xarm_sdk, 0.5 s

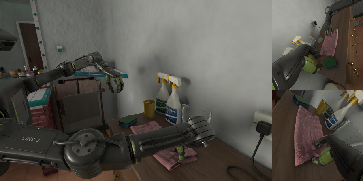R 635 -353 18, 4 7 -100, 48 87 8, 40, tips 15 20 124, 24 75 125, 6 76 125, -10 41 65, -21 39 58. L 519 28 200, 12 -14 -98, -61 77 -18, 24, tips 15 -27 124, 24 -66 125, 6 -66 125, -10 -40 66, -22 -39 60. Camera 282 -696 427, 43 86 -29, 89 -45 -2
right.set_servo_cartesian([634.9, -353.5, 18.5, 175.3, 0.3, 151.0])
right.set_gripper_position(357)
right.move_thumb(15.4, 20.2, 123.8)
right.move_index(23.7, 75.4, 125.2)
right.move_middle(6.4, 75.8, 124.6)
right.move_ring(-9.7, 40.5, 64.6)
right.move_little(-21.5, 39.1, 58.4)
left.set_servo_cartesian([519.4, 27.6, 200.5, -169.7, 0.3, -141.5])
left.set_gripper_position(214)
left.move_thumb(14.9, -27.2, 124.1)
left.move_index(23.7, -66.4, 125.0)
left.move_middle(6.2, -66.3, 125.3)
left.move_ring(-9.6, -40.2, 65.9)
left.move_little(-21.5, -39.3, 60.0)

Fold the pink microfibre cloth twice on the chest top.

right.set_servo_cartesian([635.3, -353.0, 14.6, 175.1, 0.2, 151.0])
right.set_gripper_position(208)
right.move_thumb(15.0, 28.9, 123.5)
right.move_index(22.7, 68.2, 124.2)
right.move_middle(6.5, 68.2, 124.4)
right.move_ring(-9.6, 40.5, 58.9)
right.move_little(-20.6, 39.7, 54.5)
left.set_servo_cartesian([520.4, 27.9, 200.0, -169.7, 0.3, -141.5])
left.set_gripper_position(215)
left.move_thumb(14.9, -27.0, 124.1)
left.move_middle(6.2, -66.4, 125.2)
left.move_ring(-9.6, -40.2, 65.4)
left.move_little(-21.4, -39.3, 60.0)
